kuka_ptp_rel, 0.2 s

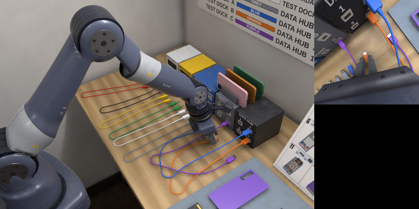R joints 25 53 80 -9 31 23, 560 -250 19, 21 -19 -96, -65 -76 1, 12. Torso joints 488. Camera -18 -600 771, 53 54 -66, 65 -75 -9

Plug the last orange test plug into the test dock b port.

PTP_REL {A1 -0.04, A2 -3.18, A3 -0.28, A4 0.77, A5 3.44, A6 -0.89}
GRIP(0.0)
